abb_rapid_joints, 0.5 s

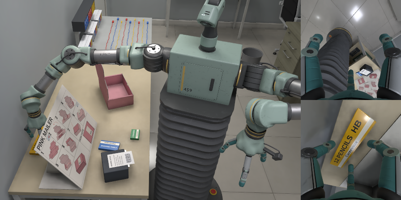R joints 77 82 -122 58 -80 61 26, 291 -721 40, 0 0 -100, -25 97 0, 90, tips 0 -51 146, 46 27 147, -46 27 147. L joints 118 49 -105 127 -103 101 46, 381 212 332, 0 0 -100, 100 5 0, 142, tips 0 82 146, 71 -41 147, -71 -41 147. Torso joints 445. Base. Camera 1061 75 1105, -74 -22 -64, -31 95 3
T_ROB_R: MoveAbsJ [77.1,82.2,-121.7,58.0,-80.3,61.1,26.2], vmax, fine, tool0;
T_ROB_R: g_MoveTo 89.7;
T_ROB_R: Set_thumb [0.0,-51.3,146.4];
T_ROB_R: Set_index [46.3,27.0,146.8];
T_ROB_R: Set_middle [-46.4,26.9,146.8];
T_ROB_L: MoveAbsJ [118.3,49.2,-105.5,126.7,-103.1,101.5,45.6], vmax, fine, tool0;
T_ROB_L: g_MoveTo 142.1;
T_ROB_L: Set_thumb [0.0,82.4,146.2];
T_ROB_L: Set_index [70.6,-40.8,146.6];
T_ROB_L: Set_middle [-70.7,-40.8,146.7];
Set_torso [444.8];
Set_base [0.0,0.0,0.0];

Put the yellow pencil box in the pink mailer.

T_ROB_R: MoveAbsJ [70.4,78.8,-121.3,53.9,-72.4,56.5,24.0], vmax, fine, tool0;
T_ROB_R: g_MoveTo 74.4;
T_ROB_R: Set_thumb [0.0,-44.6,146.4];
T_ROB_R: Set_index [38.7,22.4,146.8];
T_ROB_R: Set_middle [-38.9,22.0,146.8];
T_ROB_L: Set_thumb [0.0,82.3,146.3];
T_ROB_L: Set_index [70.1,-40.6,146.7];
T_ROB_L: Set_middle [-70.2,-40.6,146.8];
